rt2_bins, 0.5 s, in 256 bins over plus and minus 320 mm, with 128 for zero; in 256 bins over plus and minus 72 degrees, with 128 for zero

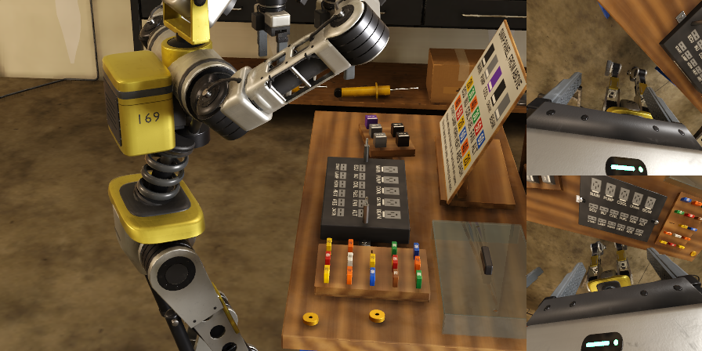R 320 -120 322, 0 0 -100, 0 -100 0, 110. L 294 173 240, 0 0 -100, 0 -100 0, 110. Base. Camera -410 -1609 913, 32 83 -46, 93 -36 0

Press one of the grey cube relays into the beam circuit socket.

0 128 128 128 128 128 128 0 128 128 128 128 128 128 0 128 128 102
